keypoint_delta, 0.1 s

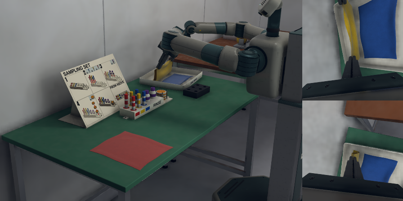R 145 788 2781, -43 88 21, 78 48 -40, 2. L 55 787 2598, -41 88 23, 78 47 -41, 2. Base. Camera 899, 0 36 93, 100 -1 0

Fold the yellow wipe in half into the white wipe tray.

R517513492492494504499500500 L518513492490495503498498499 B500500500
